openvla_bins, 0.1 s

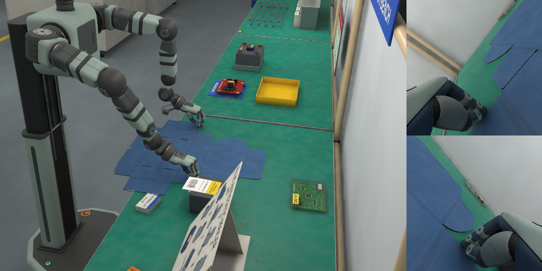R -34 153 1682, 31 88 35, 90 -16 -42, 0, tips 12 40 101, 20 41 105, 3 41 106, -10 38 102. L -19 -45 2052, 33 87 38, -92 20 35, 0, tips 10 -40 102, 18 -39 104, 3 -43 106, -10 -41 102. Base. Camera 940, 2 -88 -47

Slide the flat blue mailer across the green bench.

126 122 127 130 127 128 1 129 129 129 127 127 128 128 128 128 128 128 128 126 121 124 124 124 128 74 127 142 129 129 113 129 127 114 129 128 116 130 128 128 128
